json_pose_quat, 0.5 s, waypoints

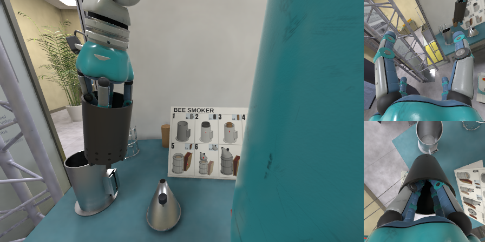R 382 -224 330, 30 4 -95, -62 -75 -23, 22, tips 0 -6 127, 15 0 129, 0 29 132, -16 0 129. L 339 428 422, 56 -82 -14, -78 -57 26, 126, tips 0 73 123, 73 0 123, 0 -73 123, -73 0 123. Base. Head -60 20. Camera 123 -81 408, 47 -81 -34, -87 -50 0
{"right": {"position": [0.382, -0.224, 0.330], "rotation": [0.073, -0.927, 0.343, -0.134], "gripper": 0.022, "thumb": [0.000, -0.006, 0.127], "index": [0.015, 0.000, 0.129], "middle": [0.000, 0.029, 0.132], "ring": [-0.016, 0.000, 0.129]}, "left": {"position": [0.339, 0.428, 0.422], "rotation": [0.381, 0.706, -0.262, 0.536], "gripper": 0.126, "thumb": [0.000, 0.073, 0.123], "index": [0.073, 0.000, 0.123], "middle": [0.000, -0.073, 0.123], "ring": [-0.073, 0.000, 0.123]}, "base": [0.000, 0.000, 0.000], "head": [-1.048, 0.349]}

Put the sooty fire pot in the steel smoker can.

{"right": {"position": [0.381, -0.225, 0.330], "rotation": [0.069, -0.928, 0.344, -0.128], "gripper": 0.126, "thumb": [0.000, -0.095, 0.108], "index": [0.095, 0.000, 0.108], "middle": [0.000, 0.098, 0.106], "ring": [-0.096, 0.000, 0.108]}, "left": {"position": [0.338, 0.428, 0.422]}, "base": [0.019, 0.000, 0.000]}
